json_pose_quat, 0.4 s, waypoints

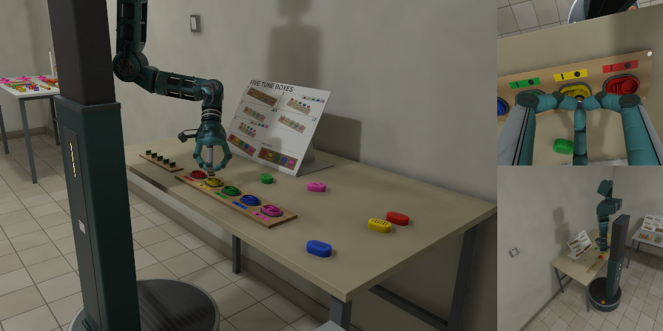R 170 -197 46, -1 -1 -100, 65 76 -1, 10, tips 0 -14 136, 11 6 136, -11 6 136. Base. Camera -539 -1241 495, 60 73 -32, 77 -63 0
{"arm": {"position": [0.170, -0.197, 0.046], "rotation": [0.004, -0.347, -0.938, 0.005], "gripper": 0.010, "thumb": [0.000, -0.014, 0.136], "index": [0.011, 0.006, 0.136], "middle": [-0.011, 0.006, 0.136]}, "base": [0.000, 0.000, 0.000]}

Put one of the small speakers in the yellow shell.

{"arm": {"position": [0.170, -0.196, 0.034], "rotation": [0.018, -0.347, -0.938, 0.007], "gripper": 0.000, "thumb": [0.000, -0.013, 0.135], "index": [0.009, 0.004, 0.135], "middle": [-0.009, 0.003, 0.134]}, "base": [0.000, 0.000, -0.001]}
